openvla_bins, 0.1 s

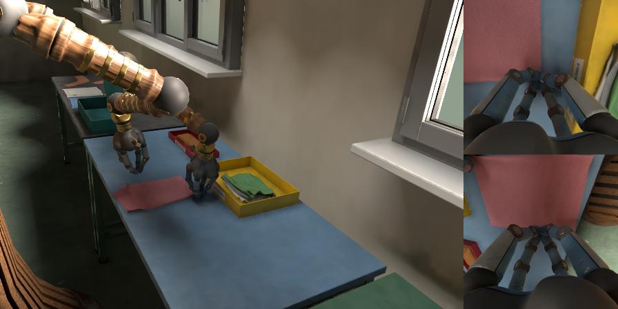R -386 58 1561, 11 87 48, -97 0 22, 4, tips 0 -13 179, 11 -2 179, 1 10 180, -10 -1 180. L -133 152 1586, -16 81 56, 30 -50 81, 2, tips 0 9 180, 14 2 179, 1 -12 181, -10 -2 183. Base. Camera 808, 6 -91 -40

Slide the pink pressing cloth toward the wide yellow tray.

126 128 132 129 129 131 39 128 122 128 140 128 130 128 142 130 113 128 130 128 128 128 128 128 128 0 128 128 128 128 128 128 128 128 128 128 128 128 128 128 128
